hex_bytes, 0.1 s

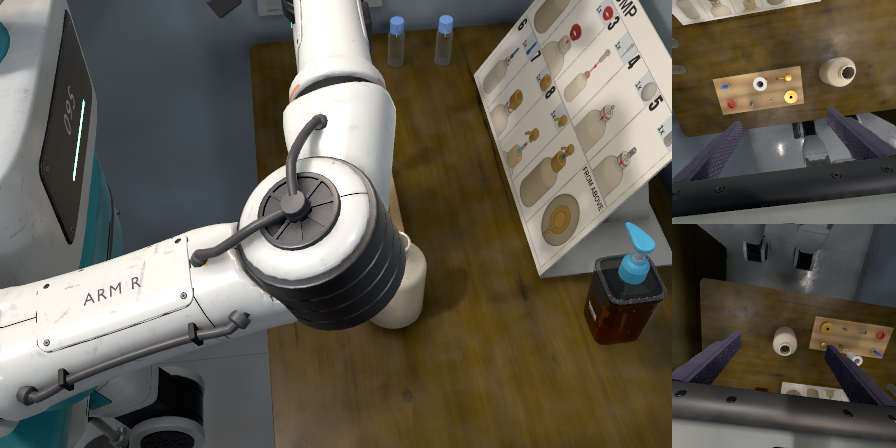R -23 602 613, 0 100 0, -11 0 99, 128. L -4 624 798, 0 100 0, 11 0 -99, 128. Base. Camera 926, -1 76 64, 100 2 0

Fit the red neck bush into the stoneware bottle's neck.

7FB8028217C182C8470007FF7E0814800800800500800800800
